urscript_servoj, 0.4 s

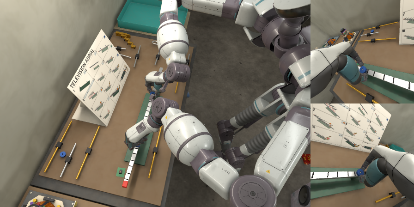R joints 112 37 -109 126 53 -104 141, 588 -126 102, 0 -1 -100, 64 -77 1, 6, tips 18 39 152, 24 74 154, 9 56 79. L joints 107 47 -100 117 41 -83 100, 698 163 105, 0 0 -100, -92 -38 0, 17, tips 22 -32 153, 23 -84 155, 9 -54 93. Torso joints 468. Base. Camera 730 688 1119, -11 -59 -80, -99 13 5
servoj([1.9584, 0.6492, -1.8952, 2.1912, 0.9331, -1.8211, 2.4557]) # right
rq_move(243) # right
set_thumb([0.018, 0.039, 0.152]) # right
set_index([0.024, 0.074, 0.154]) # right
set_middle([0.009, 0.056, 0.079]) # right
servoj([1.8701, 0.8197, -1.7496, 2.0390, 0.7222, -1.4487, 1.7465]) # left
rq_move(218) # left
set_thumb([0.022, -0.032, 0.153]) # left
set_index([0.023, -0.084, 0.155]) # left
set_middle([0.009, -0.054, 0.093]) # left
set_torso([0.468])
set_base([0.000, 0.000, 0.0000])

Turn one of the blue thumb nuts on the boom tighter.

servoj([1.9586, 0.6443, -1.8929, 2.1825, 0.9302, -1.8144, 2.4517]) # right
rq_move(242) # right
set_thumb([0.020, 0.038, 0.152]) # right
set_index([0.025, 0.074, 0.154]) # right
set_middle([0.009, 0.055, 0.079]) # right
servoj([1.8693, 0.8204, -1.7496, 2.0363, 0.7230, -1.4453, 1.7446]) # left
rq_move(219) # left
